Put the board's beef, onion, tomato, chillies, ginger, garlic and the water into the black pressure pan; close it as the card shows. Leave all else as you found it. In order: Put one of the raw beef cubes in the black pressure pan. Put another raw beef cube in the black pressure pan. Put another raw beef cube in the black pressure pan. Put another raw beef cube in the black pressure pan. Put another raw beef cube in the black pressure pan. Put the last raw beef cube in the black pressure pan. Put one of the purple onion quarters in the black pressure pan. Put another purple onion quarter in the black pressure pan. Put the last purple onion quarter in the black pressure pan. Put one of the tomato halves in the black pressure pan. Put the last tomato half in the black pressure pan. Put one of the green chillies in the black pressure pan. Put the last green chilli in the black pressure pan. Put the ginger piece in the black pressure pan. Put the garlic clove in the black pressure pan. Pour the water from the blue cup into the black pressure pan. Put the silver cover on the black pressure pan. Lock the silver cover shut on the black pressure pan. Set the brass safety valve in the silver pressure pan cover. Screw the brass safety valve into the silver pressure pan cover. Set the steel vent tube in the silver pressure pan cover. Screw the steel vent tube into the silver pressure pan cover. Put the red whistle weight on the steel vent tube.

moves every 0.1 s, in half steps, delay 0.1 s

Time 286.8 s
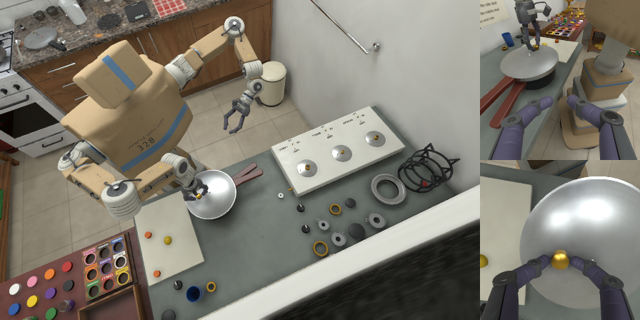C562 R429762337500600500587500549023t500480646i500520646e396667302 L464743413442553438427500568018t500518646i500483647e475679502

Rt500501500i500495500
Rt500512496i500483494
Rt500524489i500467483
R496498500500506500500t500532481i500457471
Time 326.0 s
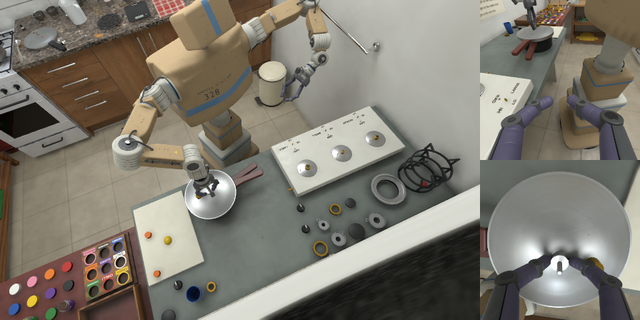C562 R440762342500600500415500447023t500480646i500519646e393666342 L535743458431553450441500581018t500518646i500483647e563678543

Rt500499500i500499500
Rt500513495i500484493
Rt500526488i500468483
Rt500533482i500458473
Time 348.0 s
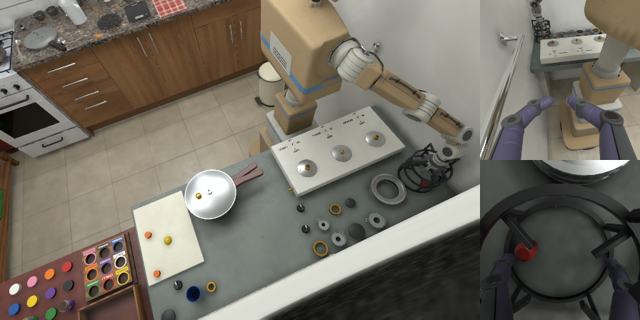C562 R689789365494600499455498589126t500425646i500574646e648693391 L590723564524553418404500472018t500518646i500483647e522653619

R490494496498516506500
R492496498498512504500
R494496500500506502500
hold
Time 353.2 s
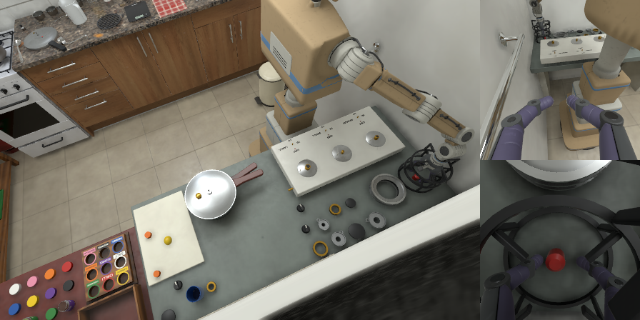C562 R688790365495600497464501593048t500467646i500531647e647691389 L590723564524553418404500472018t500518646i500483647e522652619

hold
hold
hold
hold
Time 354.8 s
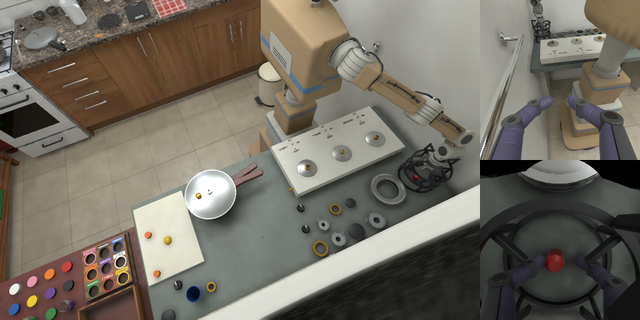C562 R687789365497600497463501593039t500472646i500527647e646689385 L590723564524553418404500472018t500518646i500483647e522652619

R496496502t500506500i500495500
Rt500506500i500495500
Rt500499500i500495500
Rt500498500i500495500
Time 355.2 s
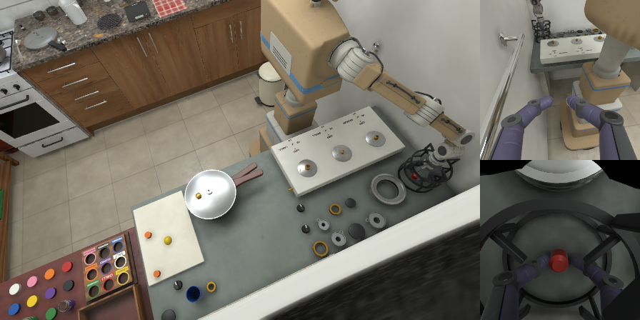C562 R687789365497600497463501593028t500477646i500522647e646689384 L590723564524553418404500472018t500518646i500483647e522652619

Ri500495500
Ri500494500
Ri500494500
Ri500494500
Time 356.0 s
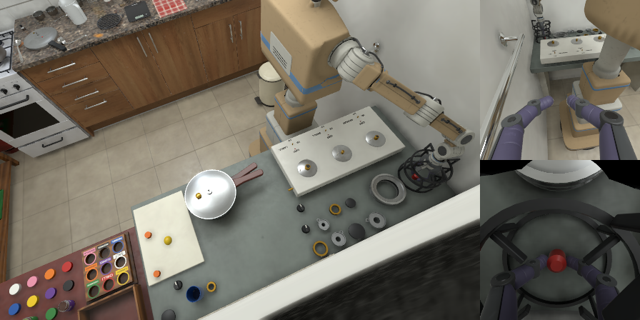C562 R687789365497600497463501593021t500477646i500514646e646689384 L590723564524553418404500472018t500518646i500483647e522652619

Rt500513496
hold
hold
hold
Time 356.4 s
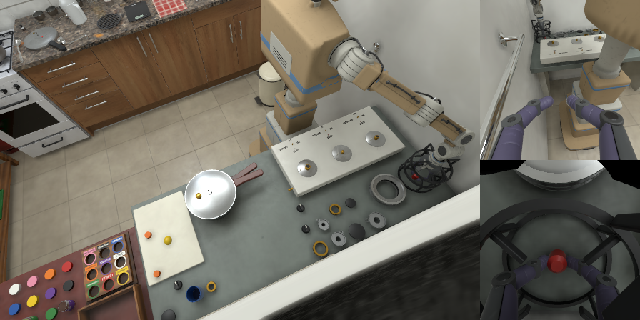C562 R687790365497600497463501593020t500478645i500514646e646689384 L590723564524553418404500472018t500518646i500483647e522652619

hold
R498494500
hold
hold
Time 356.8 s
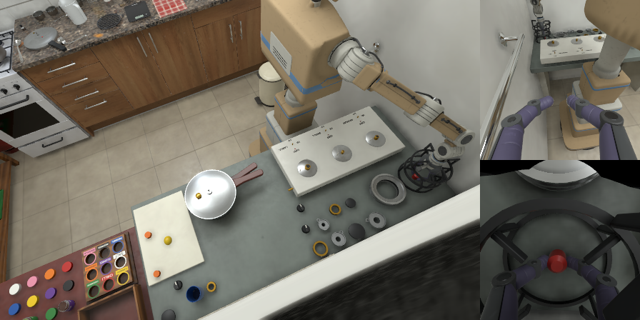C562 R687789365497600497463501593020t500478645i500514646e646689384 L590723564524553418404500472018t500518646i500483647e522652619

hold
R496492502502492500500
R498486502502484500500
R500482502504476498500
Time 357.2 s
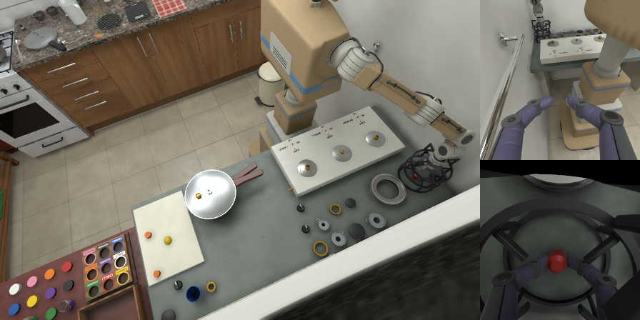C562 R687788365497600498458501591020t500478645i500514646e646688383 L590723564524553418404500472018t500518646i500483647e522652619

R500478504504468498500
R498476504504466498500
R500472504506468500500
R502462502506472500500
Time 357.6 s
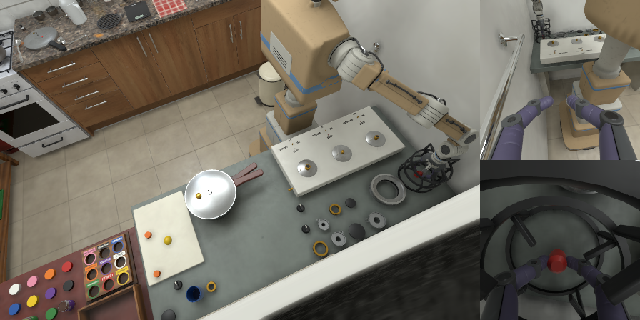C562 R688784366498600501438498578020t500478645i500514646e645683379 L590723564524553418404500472018t500518646i500483647e522652619

R502450502504476500500
R500442500502486500500
R500438498502494500500
R498436498502502498500
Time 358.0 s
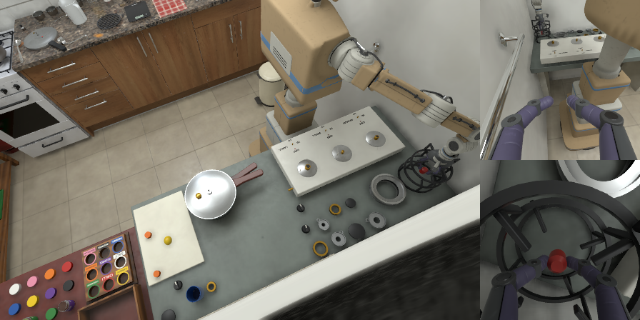C562 R689773366498600503429497570020t500478645i500514646e644675374 L590723564524553418404500472018t500518646i500483647e522652619

R498434498502506498500
R498436500502504498500
R498436500
R498434502500496500500
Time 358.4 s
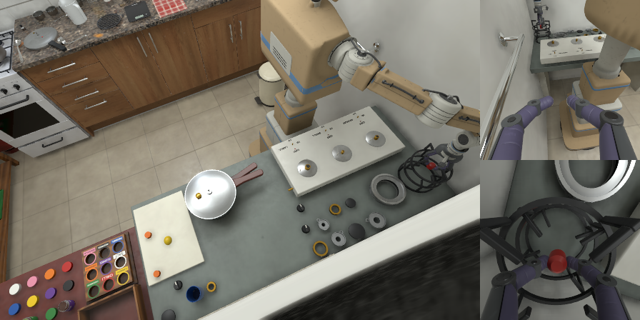C562 R689759365500600504431497572020t500478645i500514646e640668369 L590723564524553418404500472018t500518646i500483647e522652619

R498434502498496500500
R498436500496498500500
R498438502494498500500e500470496
R498450502494500500500e500470498
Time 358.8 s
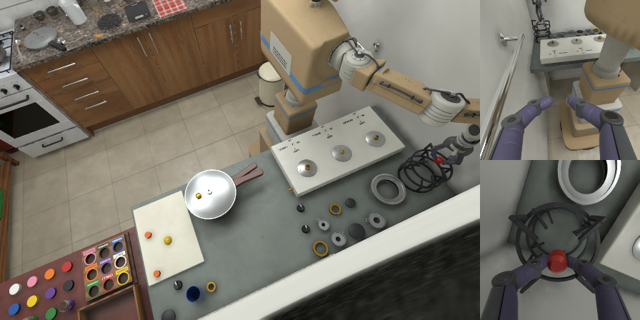C562 R690746365500600501429499570020t500478645i500514646e638662367 L590723564524553418404500472018t500518646i500483647e522652619

R496466500
R496482500498500500500
R498492502
hold
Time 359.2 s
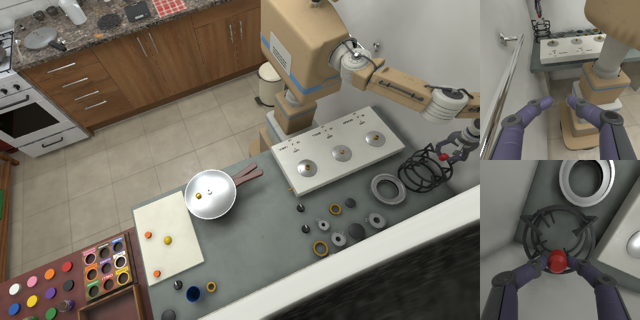C562 R689742365501600499429501570020t500478645i500514646e638659366 L590723564524553418404500472018t500518646i500483647e522653619

hold
hold
hold
hold
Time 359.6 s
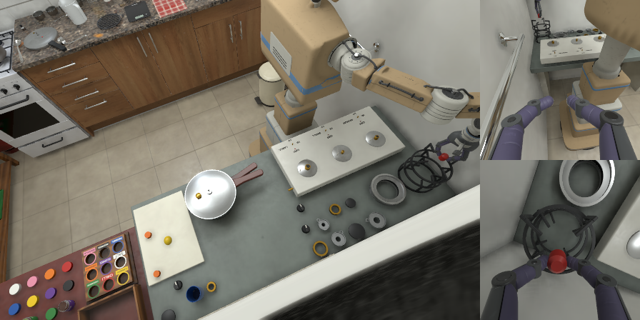C562 R689742366501600499429501570020t500478645i500514646e638659367 L590723564524553418404500472018t500518646i500483647e522653619

hold
B498500497
B491500487
B483500473
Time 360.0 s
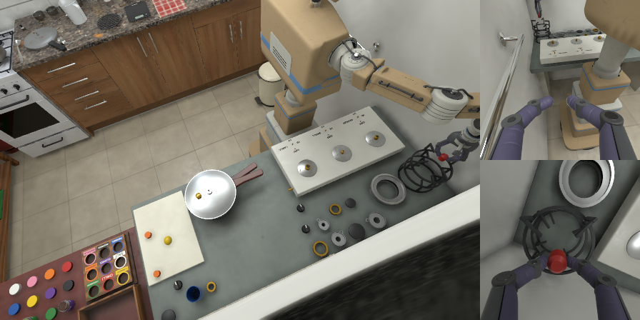C562 R687742363500600499430501571020t500478645i500514646e634659365 L591723563522553418403500474018t500518646i500483647e523653618

B475500460
B467500449
B460500438
B455500432
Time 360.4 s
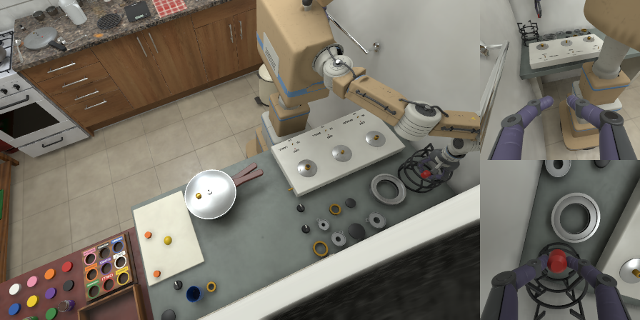C562 R655742340501600499441501581020t500478645i500514646e604659349 L589722551510553416401500488018t500518646i500483647e530653617

B452501426
B452501425
B451501424
B454501430
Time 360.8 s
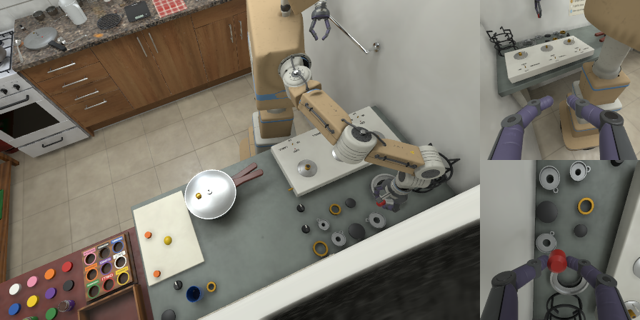C562 R601742314501600499461501592020t500478645i500514646e554659334 L584722535491553416401500511018t500518646i500483647e542653611

B458501434
B463501443
B471500454
B478500465
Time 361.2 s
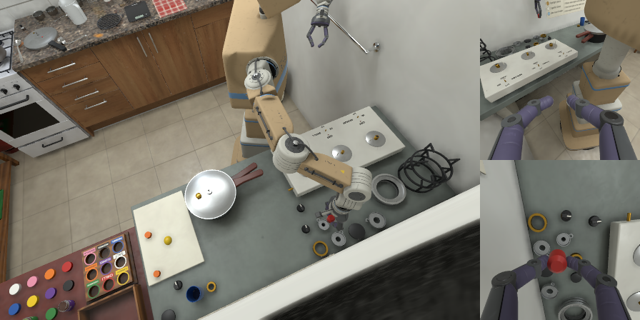C562 R556742303501600499477501597020t500478645i500514646e514659331 L578722523477553418404500528018t500518646i500483647e550652606

B486500478
B494499491
B495497491
B490493481
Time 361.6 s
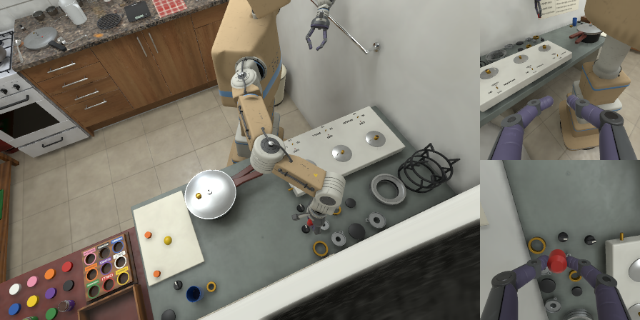C562 R544742301500600499482501598020t500478645i500514646e503659331 L577723520472553420405500532018t500518646i500483647e552652603

B483488467
B477483455
B471480445
B466477436
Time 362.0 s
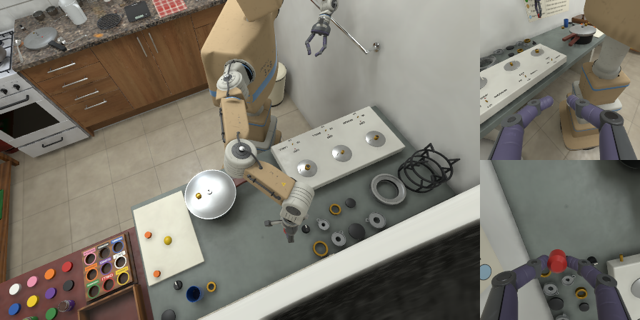C562 R510742292500600499495501600020t500478645i500514646e472659327 L571723505462553424410500544018t500518646i500483647e557653592

B462475430
B461474426
B459473423
B461474427
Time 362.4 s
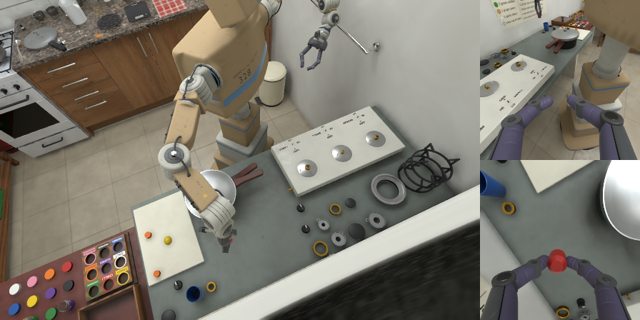C562 R452742287500600499517501599020t500478645i500514646e423659330 L557722482447553434422500563018t500518646i500483647e563653569

B462475430
B466477436
B470480444
B476484455
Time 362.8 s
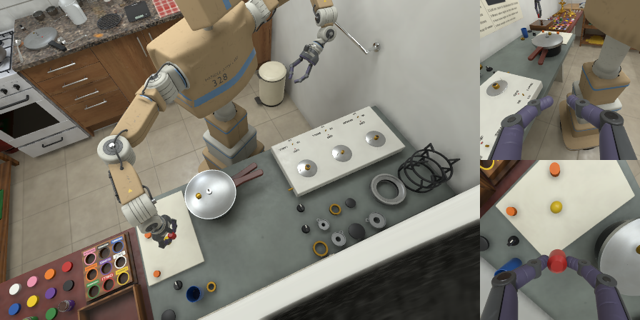C562 R400742293500600499535501594020t500478645i500514646e381659341 L541722464435553445436500577018t500518646i500483647e564653549

B483488467
B491493481
hold
hold
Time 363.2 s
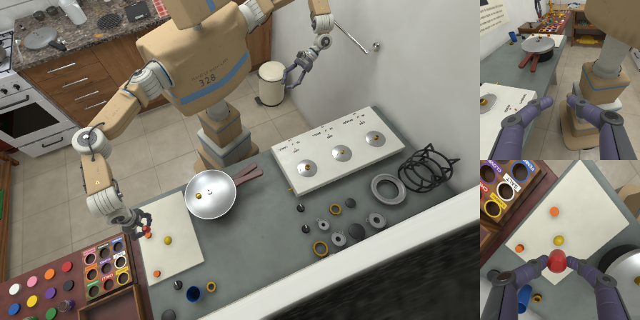C562 R383742298500600499542501591020t500478645i500514646e367659347 L535722459432553450441500581018t500518646i500483647e563653542

hold
hold
hold
R508496510
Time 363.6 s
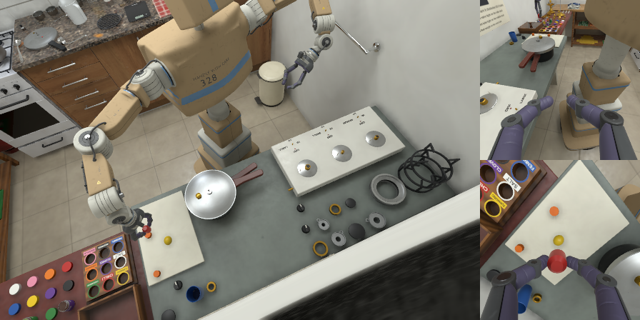C562 R384742298500600499542501591020t500478645i500514646e367659347 L535723459432553450441500581018t500518646i500483647e563653542

R522496520
R540494536
R558494550500500502500e494490504
R574494562e504482500 L500498504
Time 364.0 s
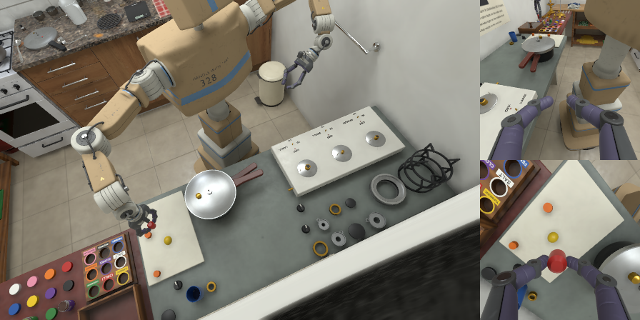C562 R392742304499600499541502591020t500478645i500514646e365659348 L535722459432553450441500581018t500518646i500483647e563653542

R582494570
R584496574502500500500
R584496574e538482486
R586496572502502500500e552478482
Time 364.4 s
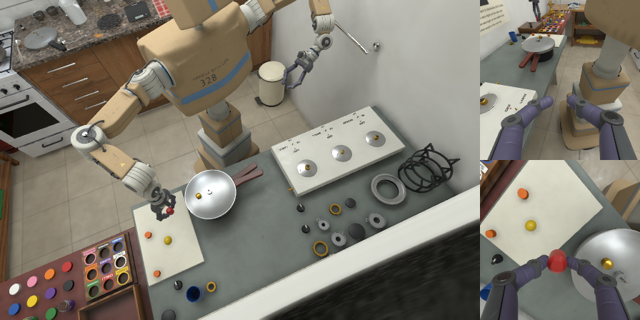C562 R410741319498600499541502591020t500478645i500514646e369656346 L536723459432553450441500581018t500518646i500483647e563653542

R584494572502502502500e560484480
R588496574e570478482
R586496570e576474486
R576494566504500500500e576478490
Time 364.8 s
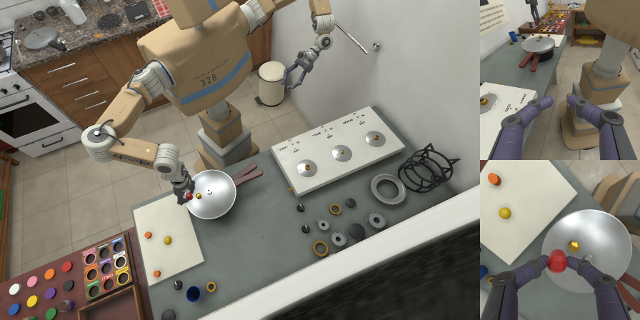C562 R429741334496600499542503591020t500478645i500514646e383651342 L536723459432553450441500581018t500518646i500483647e563653542

R566494558
R546496540
R526498524
R510498512
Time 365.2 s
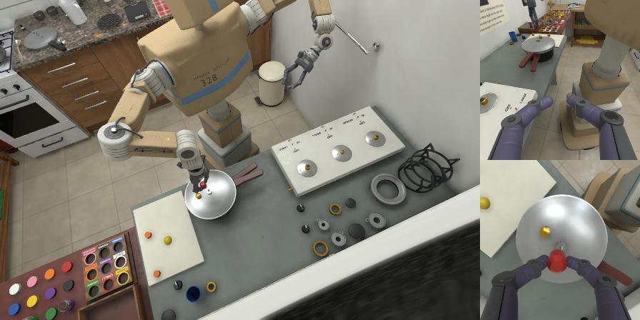C562 R440740344496600500542501591020t500478645i500514646e394649341 L536723459432553450441500581018t500518646i500483647e563653543

hold
hold
hold
hold
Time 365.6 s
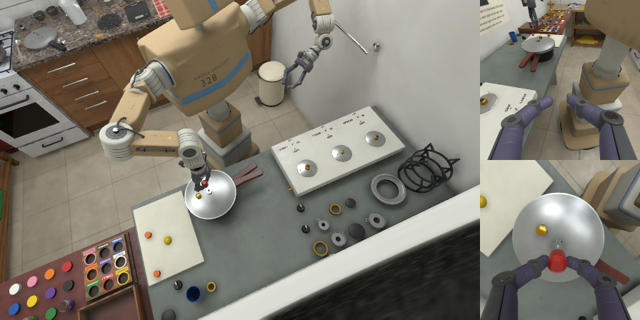C562 R440740344496600501542501591020t500478645i500514646e394649341 L536723459432553450441500581018t500518646i500483647e563653543

hold
R494498498
hold
hold
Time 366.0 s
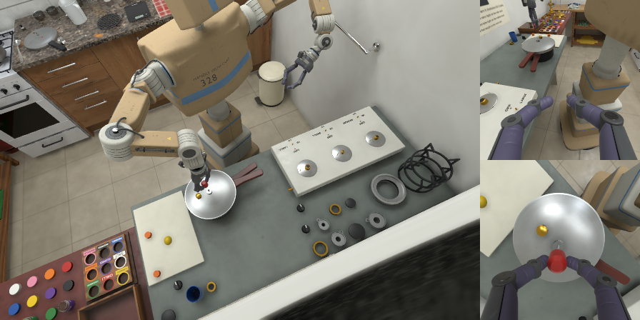C562 R440741344496600501542501591020t500478645i500514646e394649341 L536723459432553450441500581018t500518646i500483647e563653543

R498498500
hold
hold
hold
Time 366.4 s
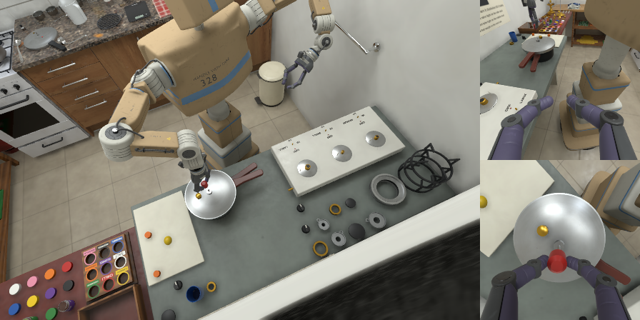C562 R440741343496600501542501591020t500478645i500514646e394649341 L536723459432553450441500581018t500518646i500483647e563653543

hold
hold
hold
hold
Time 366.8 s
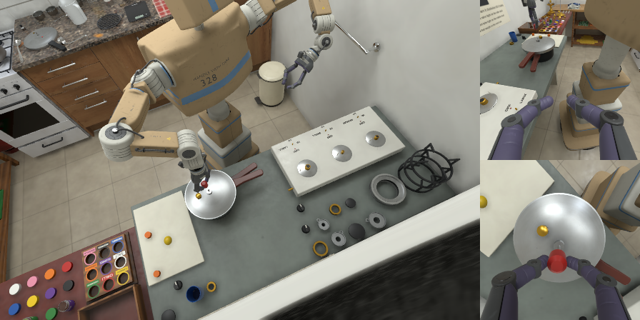C562 R440741344496600501542501591020t500478645i500514646e394649341 L536723459432553450441500581018t500518646i500483647e563653543

hold
hold
hold
hold
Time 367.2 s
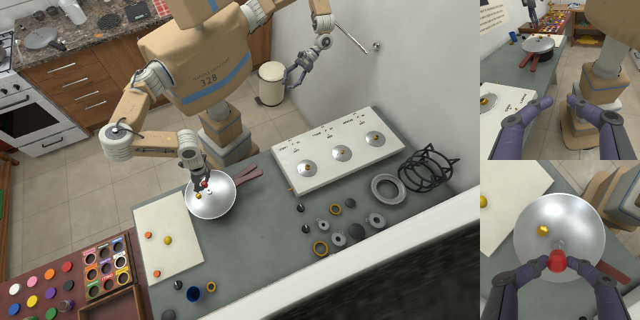C562 R440741344496600501542501591020t500478645i500514646e394649341 L536723459432553450441500581018t500518646i500483647e563653543

hold
hold
hold
R498508502
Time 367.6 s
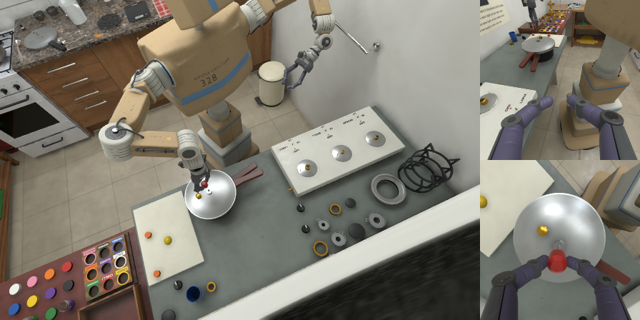C562 R440741344496600501542501591020t500478645i500514646e394649341 L536723459432553450441500581018t500518646i500483647e563653543

R500520500
R500532500
R500538500
R500536502
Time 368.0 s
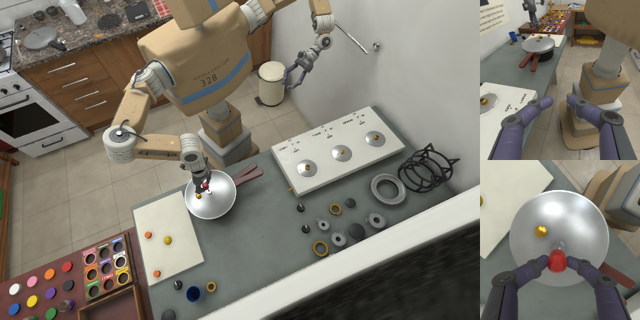C562 R440748343496600501542501591020t500478645i500514646e396653341 L536723459432553450441500581018t500518646i500483647e563653543

R498526502
R498520502
R498516500
R498514500
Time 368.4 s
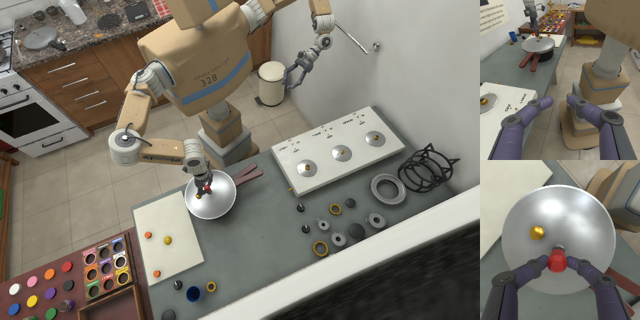C562 R441753343496600501542501591020t500478645i500514646e397656340 L536723459432553450441500581018t500518646i500483647e563653543

R498514502
R498512500
R496508500
hold
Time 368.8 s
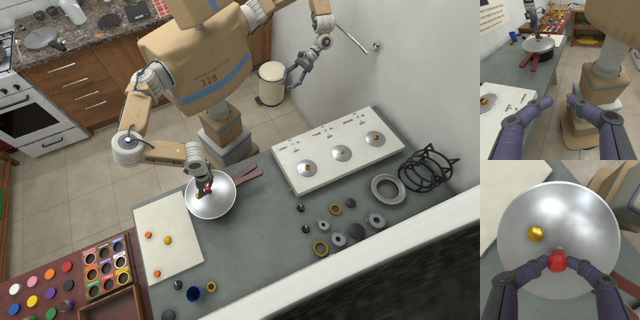C562 R441756343496600501542501591020t500478645i500514646e397658340 L536723459432553450441500581018t500518646i500483647e563653543

R498500502
hold
hold
hold
